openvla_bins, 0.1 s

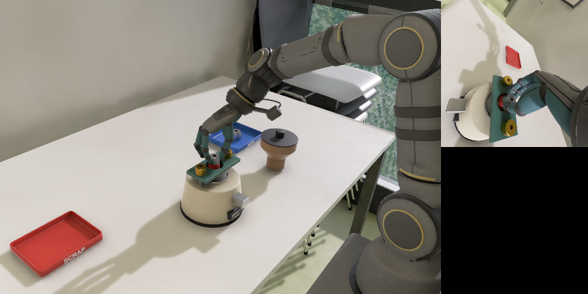R -12 19 874, -5 86 51, -96 10 -26, 15, tips 14 25 104, 21 51 106, 5 54 106. Base. Camera 1334, 6 -86 -50

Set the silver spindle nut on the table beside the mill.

128 129 128 130 92 108 1 128 128 128 128 128 128 128 128 128 128 128 128
